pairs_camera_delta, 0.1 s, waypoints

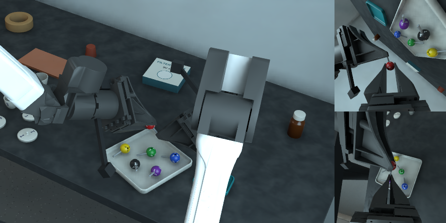R -12 47 1166, -69 54 49, 43 -24 87, 3. L -40 27 1169, 72 -1 69, -65 32 69, 22. Camera 852, 8 -79 -61

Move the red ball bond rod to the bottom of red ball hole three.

R: position x=+1 y=+1 z=+0 rotation rx=+0.3 ry=-0.6 rz=+0.2 grip=-3 | L: position x=-1 y=+0 z=-1 grip=-5
